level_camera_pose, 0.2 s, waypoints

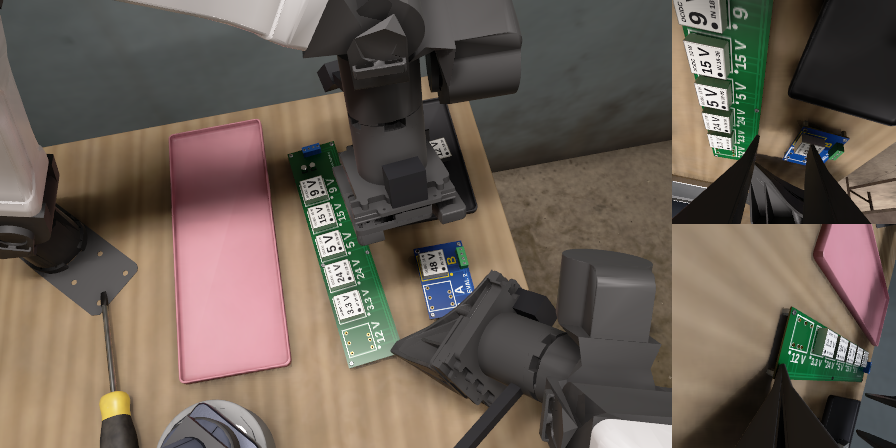R 16 543 112, -61 62 49, -53 -78 34, 0. L 9 504 236, 9 91 -41, 97 2 26, 38. Camera 562, -8 91 41, 100 9 0
R504636278439562549447422534000 L502626309509591459597502526038

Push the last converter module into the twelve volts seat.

L508626318510589456597502526038
